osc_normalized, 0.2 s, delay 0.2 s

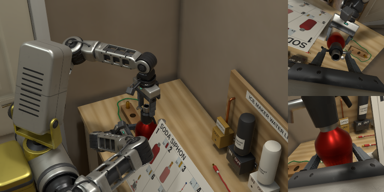R 478 128 127, 97 -6 -24, -6 -100 0, 92. L 477 128 265, 0 0 -100, -13 99 0, 62. Base. Camera -150 -1076 1450, 35 69 -64, 89 -46 -1

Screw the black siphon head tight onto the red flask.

[0.000, 0.000, 0.000, 0.000, 0.000, 0.000, -0.48, 0.001, 0.000, -0.003, 0.000, 0.001, 0.712, -0.12, 0.000, 0.000, 0.000]
